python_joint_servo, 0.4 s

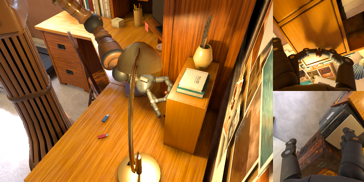R joints 53 0 61 0 -114 -90, 699 -237 354, 0 0 -100, 0 100 0, 126, tips 0 -75 145, 23 74 147, 0 74 147, -23 74 147. L joints -9 40 84 -49 -40 -21, 546 674 252, 70 69 -17, -55 68 49, 5, tips 0 14 128, 23 -99 132, 0 -9 130, -23 -99 132. Torso joints 917. Camera 1078 364 816, -71 22 -67, 33 94 -4
right.servo_j([0.920, 0.000, 1.072, 0.000, -1.992, -1.571])
right.gripper.move(0.126)
right.move_thumb(0.000, -0.075, 0.145)
right.move_index(0.023, 0.074, 0.147)
right.move_middle(0.000, 0.074, 0.147)
right.move_ring(-0.023, 0.074, 0.147)
left.servo_j([-0.158, 0.707, 1.469, -0.859, -0.701, -0.360])
left.gripper.move(0.005)
left.move_thumb(0.000, 0.014, 0.128)
left.move_index(0.023, -0.099, 0.132)
left.move_middle(0.000, -0.009, 0.130)
left.move_ring(-0.023, -0.099, 0.132)
torso.move(0.917)

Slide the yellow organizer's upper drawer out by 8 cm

right.servo_j([0.918, 0.001, 1.077, 0.000, -1.995, -1.571])
left.servo_j([-0.224, 0.715, 1.548, -0.855, -0.752, -0.350])
left.gripper.move(0.000)
left.move_thumb(0.000, 0.010, 0.127)
left.move_index(0.023, -0.089, 0.140)
left.move_middle(0.000, -0.001, 0.127)
left.move_ring(-0.023, -0.089, 0.140)
